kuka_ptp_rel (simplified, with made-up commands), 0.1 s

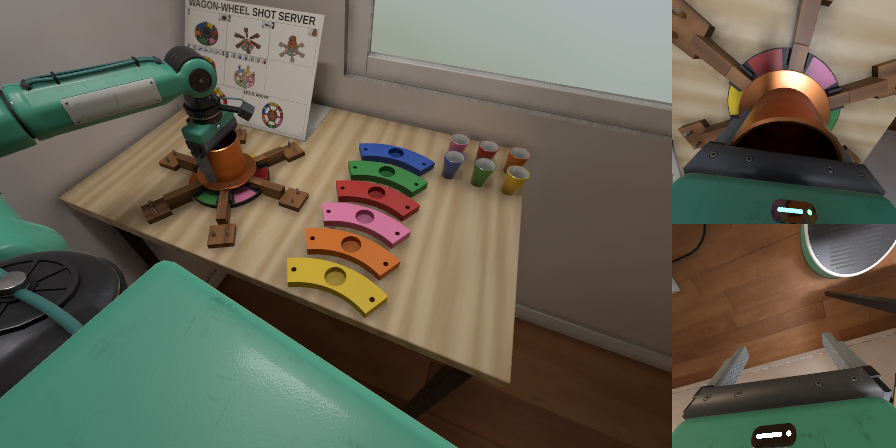R joints 30 116 -29 131 -70 78 -154, 337 -469 969, 0 0 -100, 0 100 0, 110. L joints 72 88 -76 106 88 -86 118, 462 557 855, 1 0 -100, -98 -18 -1, 92. Torso joints 530. Base. Head 32 50. Camera 118 41 1316, 54 33 -77, 52 -85 0

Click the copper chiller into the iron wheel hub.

R: PTP_REL {A1 -0.15, A2 -0.11, A3 0.23, A4 -0.02, A5 -0.03, A6 0.11, A7 0.12}
L: PTP_REL {A1 -0.45, A2 -0.11, A3 -0.27, A4 -0.20, A5 -0.20, A6 0.66, A7 -0.08}
L: GRIP(81.7)
